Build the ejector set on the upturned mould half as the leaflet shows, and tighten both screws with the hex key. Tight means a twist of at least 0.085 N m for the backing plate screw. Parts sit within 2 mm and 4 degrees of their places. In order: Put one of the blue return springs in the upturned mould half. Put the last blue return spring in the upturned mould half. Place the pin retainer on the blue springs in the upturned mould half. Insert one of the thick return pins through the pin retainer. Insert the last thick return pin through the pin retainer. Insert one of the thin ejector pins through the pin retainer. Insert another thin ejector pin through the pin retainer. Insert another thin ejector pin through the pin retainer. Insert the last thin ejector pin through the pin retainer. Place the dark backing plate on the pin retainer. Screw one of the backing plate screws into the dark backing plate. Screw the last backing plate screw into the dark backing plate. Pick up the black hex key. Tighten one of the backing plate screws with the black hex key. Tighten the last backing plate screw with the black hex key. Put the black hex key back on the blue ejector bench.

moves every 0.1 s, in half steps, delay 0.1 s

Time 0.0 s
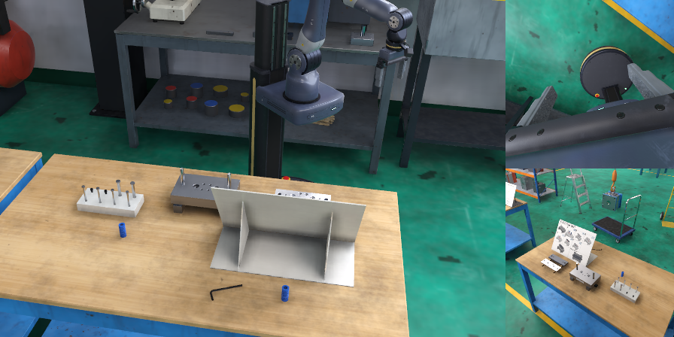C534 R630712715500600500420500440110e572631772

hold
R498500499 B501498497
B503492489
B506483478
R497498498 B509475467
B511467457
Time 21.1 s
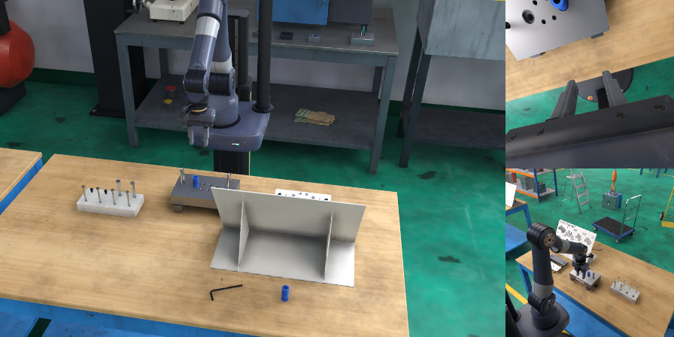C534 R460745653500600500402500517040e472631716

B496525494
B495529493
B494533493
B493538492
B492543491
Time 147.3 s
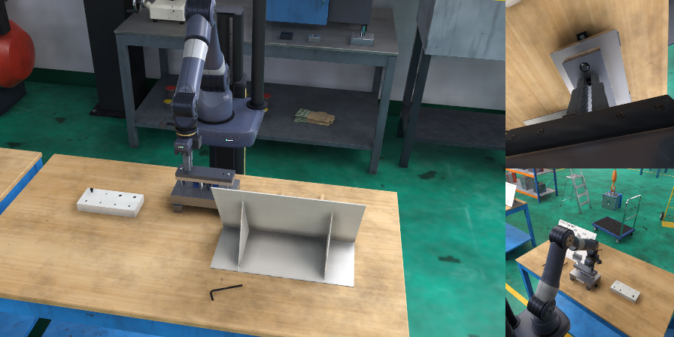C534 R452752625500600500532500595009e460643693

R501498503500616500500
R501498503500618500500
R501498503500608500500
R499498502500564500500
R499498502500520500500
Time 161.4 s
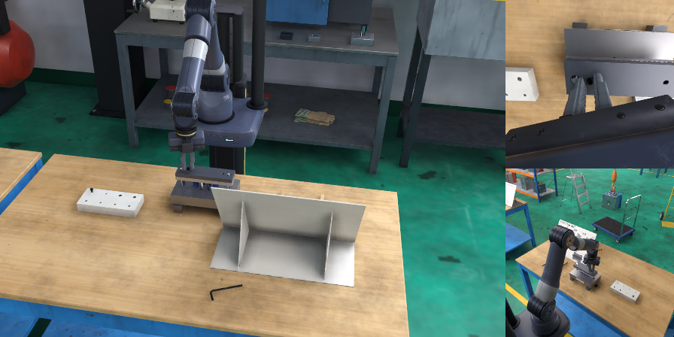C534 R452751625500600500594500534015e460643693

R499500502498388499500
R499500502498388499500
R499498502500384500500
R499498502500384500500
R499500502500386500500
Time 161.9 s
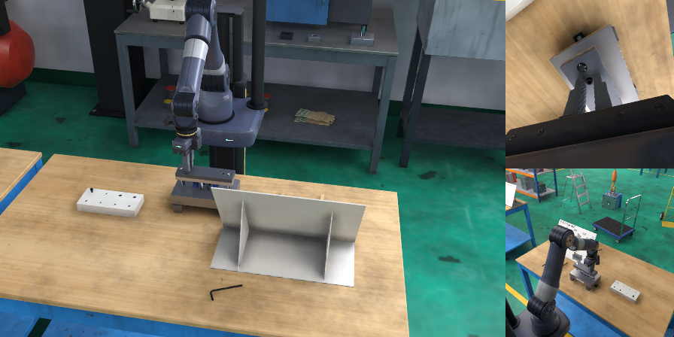C534 R452751625500600500514500599015e460643693

R499500502500386500500
R499498502500384500500
R499498502500386500500
R499498502500388500500
R499498502500384500500
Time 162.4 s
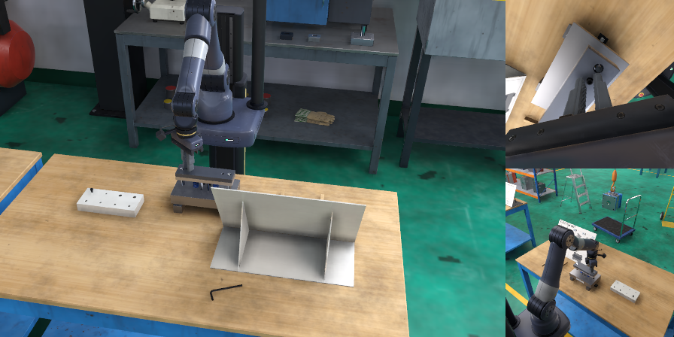C534 R452751625500600499419500558015e460643693

R499498502500386500500
R499500502500384500500
R500500500500388500500
R500500500500386500500
R501498503500388500500
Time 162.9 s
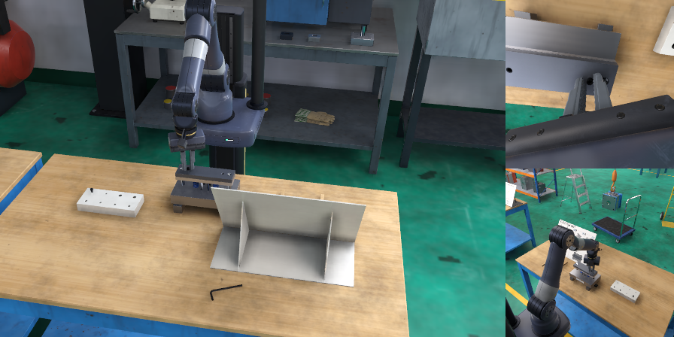C534 R452751625500600499411500455015e460643693

R501498503500386500500
R499498502500384500500
R499500502500388500500
R499500502500384500500
R499498502500386500500
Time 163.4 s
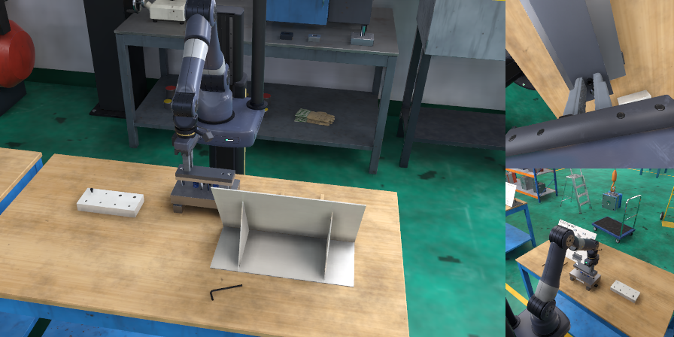C534 R452752625500600500498500400015e460643693

R499498502500392500500
R499498502500434500500
R499500502500476500486
hold
hold
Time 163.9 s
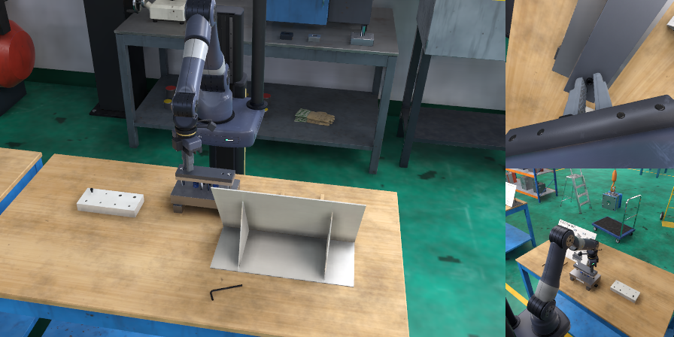C534 R452751625500600500558500418010e460643693

hold
R501498503498510499500
R501498503498550499500
R499500502500592500500
R499498502500612500500
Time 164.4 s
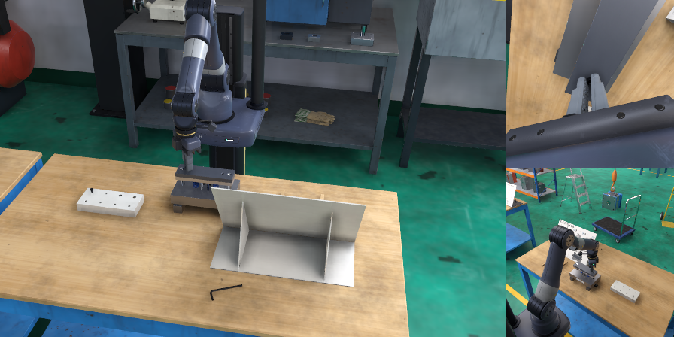C534 R452751625500600499544499410008e460643693

R499498502500612500500
R499498502500612500500
R501498503500612500500
R501498503500612500500
R501498503500616500500
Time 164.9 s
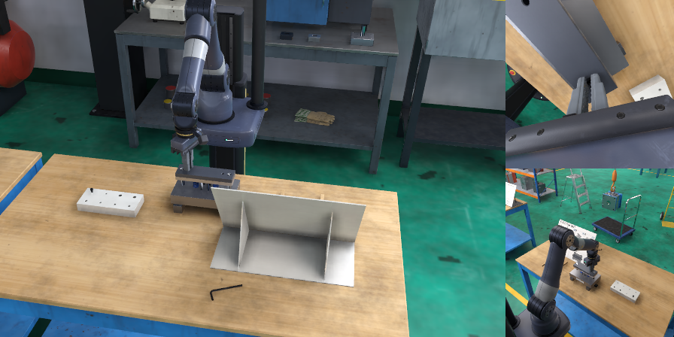C534 R452751625500600499433499426008e460643693

R499498502500614500500
R499498502500614500500
R499498502500616500500
R499498502500614500500
R501498503500612500500
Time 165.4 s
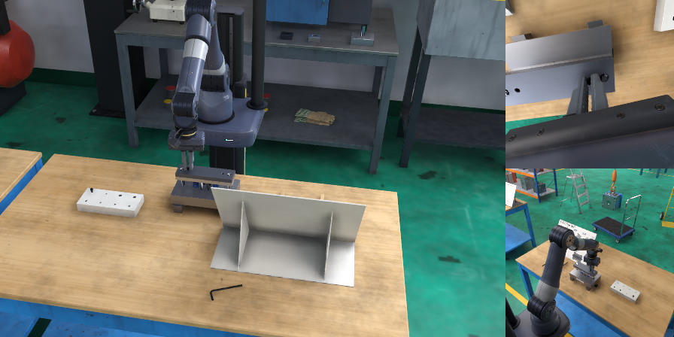C534 R452752625500600500403500525008e460643693

R501498503500616500500
R499498502500616500500
R499498502500614500500
R499498502500614500500
R499498502499614502500
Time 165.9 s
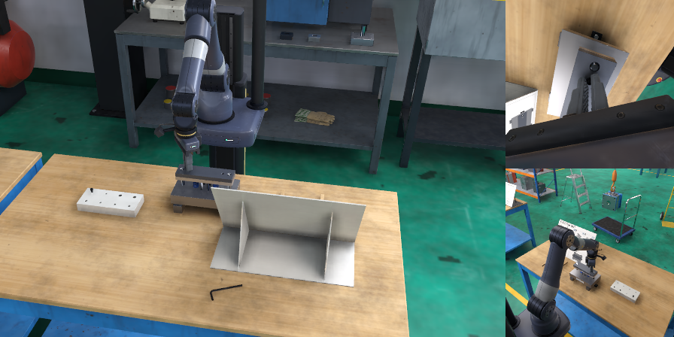C534 R452752625500600500477500597008e460643693

R501498503499614502500
R501498503498612499500
R499498502498614499500
R499498502500616500500
R499498502500614500500
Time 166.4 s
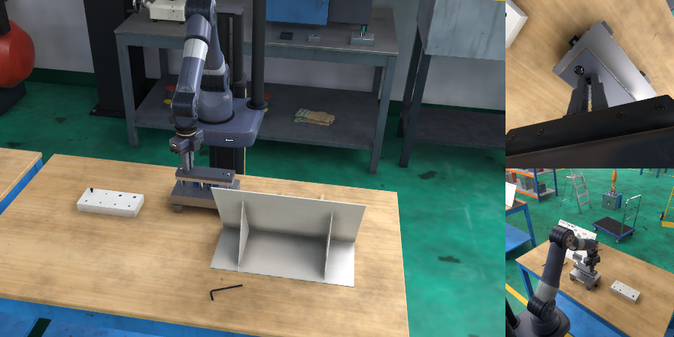C534 R452752625500600499576500565008e460643693

R499498502500606500500
R499498502500564500500
R499498502500522500500
hold
hold
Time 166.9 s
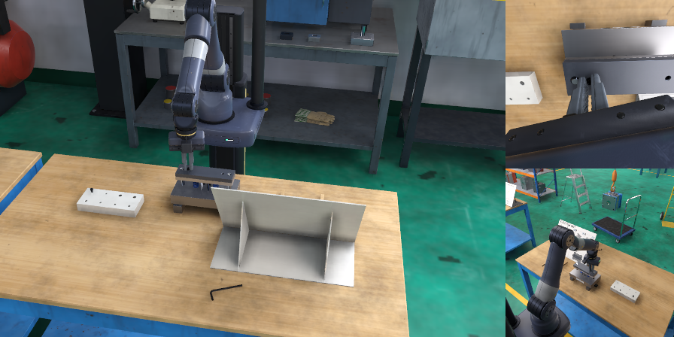C534 R452752625500600500600500508008e460643693

R501498503500500500514
R501498503500500500506
R499498502500490500500
R500498500500450500500
R499498502500408500500
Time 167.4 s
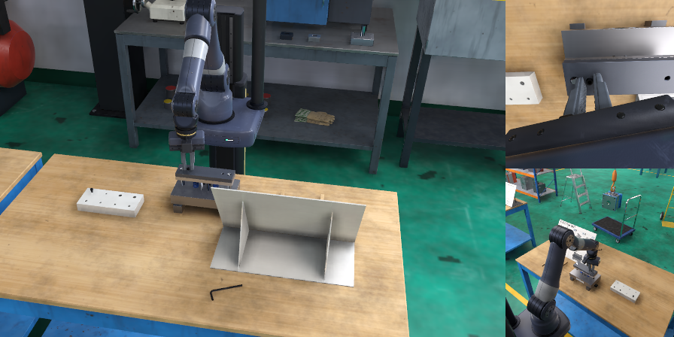C534 R452751625500600500599500511014e460643693

R499500502500390500500
R499500502500388500500
R499498502500384500500
R499498502500386500500
R499498502500386500500
